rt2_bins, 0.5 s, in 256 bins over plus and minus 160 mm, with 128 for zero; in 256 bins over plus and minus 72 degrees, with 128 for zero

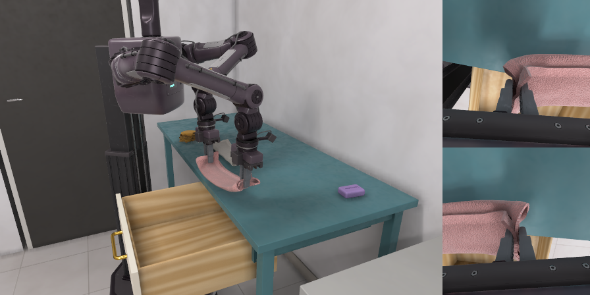R 454 -237 918, -6 5 -100, 71 -70 -8, 8. L 284 -68 918, 6 -6 -100, 71 -70 8, 10. Base. Camera 629 -1155 1383, -25 91 -35, 97 25 -3

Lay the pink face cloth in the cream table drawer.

0 128 128 128 128 127 128 253 128 127 128 128 128 128 241 37 64 119
